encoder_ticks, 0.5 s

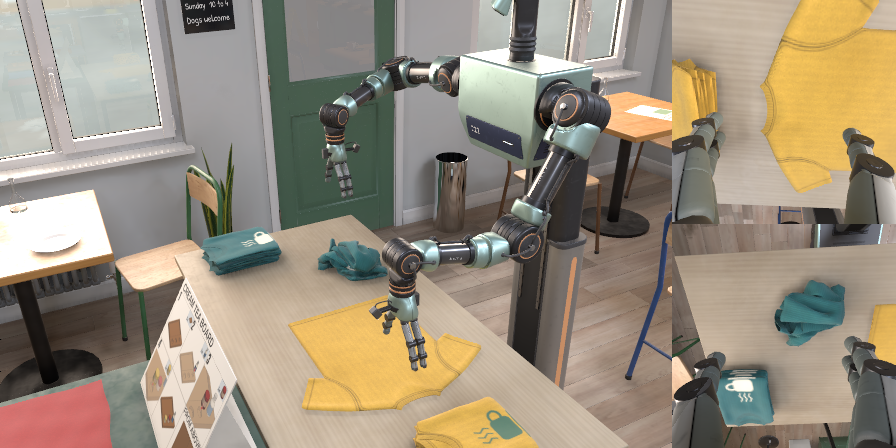R joints -17 83 114 76 -78 -65, 385 -456 268, -1 0 -100, 0 100 0, 126, tips 0 -75 146, 12 74 147, -12 74 147. L joints 23 0 78 0 -102 90, 546 235 142, -1 1 -100, 0 -100 -1, 126, tips 0 75 145, 12 -74 147, -12 -74 147. Torso joints 858. Base. Camera 1161 1262 1035, -37 -82 -43, -91 42 -4
1859,2989,3350,2918,1163,1307,126,0,-75,146,12,74,147,-12,74,147,2314,2048,2938,2046,893,3071,126,0,75,145,12,-74,147,-12,-74,147,858,0,0,2048

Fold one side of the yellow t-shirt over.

1862,2984,3347,2916,1158,1303,126,0,-75,146,12,74,147,-12,74,147,2319,2047,2928,2047,897,3072,126,0,75,145,12,-74,147,-12,-74,147,858,-2,1,2049
